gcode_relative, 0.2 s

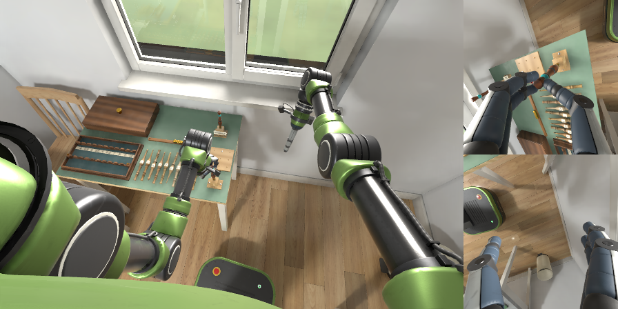R 680 -56 287, 9 1 -100, 99 -14 9, 126, tips 0 -75 146, 12 74 147, -12 74 147. L 485 230 188, 41 -14 -90, -86 29 -43, 6, tips 0 12 145, 12 -12 147, -12 -11 146. Camera 99 21 1034, 48 15 -86, 29 -96 0

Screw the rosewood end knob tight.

T2 G91 G1 X1.6 Y1.4 Z-0.6 A0.1 B0.1 C-24.1 S0.0
